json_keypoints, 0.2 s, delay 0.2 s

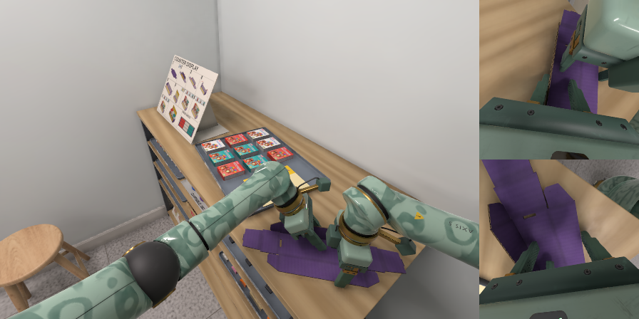R 464 -182 14, 3 0 -100, -99 11 -3, 81. L 518 -147 24, -11 -64 -76, -99 11 5, 36. Base. Head 7 36. Camera 162 11 514, 80 10 -59, 12 -99 0
{"right": {"points": [460.0, -182.4, 133.6, 514.1, -187.4, 15.3, 414.0, -176.6, 12.0]}, "left": {"points": [530.9, -71.0, 115.6, 489.7, -144.2, 25.4, 545.5, -150.4, 22.4]}, "base": [0.0, 0.0, 0.000], "head": [0.121, 0.637]}

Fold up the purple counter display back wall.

{"right": {"points": [466.4, -181.4, 130.8, 521.3, -186.6, 13.0, 421.7, -175.6, 8.9]}, "left": {"points": [515.2, -73.0, 107.3, 478.9, -146.4, 15.3, 534.4, -152.6, 15.2]}, "base": [-0.1, -0.1, 0.000]}
